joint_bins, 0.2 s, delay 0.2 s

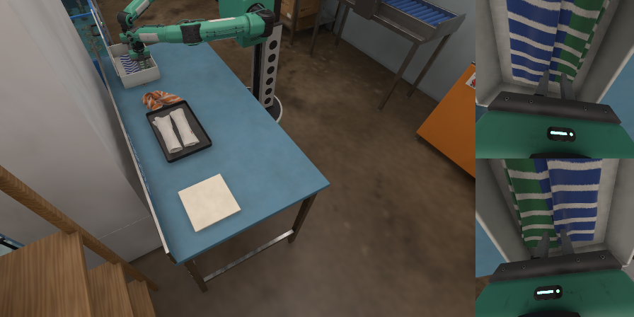R joints 93 39 -101 76 -89 77 -53, 724 -288 46, 10 0 -100, 100 0 10, 23. L joints 96 -3 -109 54 102 -74 -35, 722 -71 47, 9 -1 -100, -100 0 -9, 23. Torso joints 539. Base. Camera 865 1416 967, -28 -53 -80, -88 48 -1

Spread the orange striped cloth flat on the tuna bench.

133 128 130 126 134 137 126 61 135 126 127 124 139 121 123 60 124 128 128 128
